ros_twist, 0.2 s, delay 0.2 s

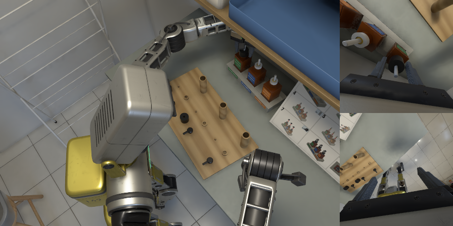R 379 -138 1209, 0 0 -100, 0 -100 0, 110. L 522 495 980, 0 0 -100, -77 63 0, 51. Base. Camera 242 -325 2049, -6 48 -88, 98 -12 -13

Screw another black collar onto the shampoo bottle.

right_twist: {linear: {x: 0.000, y: 0.000, z: 0.000}, angular: {x: 0.00, y: 0.00, z: 0.00}}
right_gripper: {position: 0.110}
left_twist: {linear: {x: -0.005, y: -0.002, z: 0.075}, angular: {x: 0.00, y: 0.00, z: -0.08}}
left_gripper: {position: 0.051}
cmd_vel: {linear: {x: 0.000, y: 0.000}, angular: {z: 0.00}}
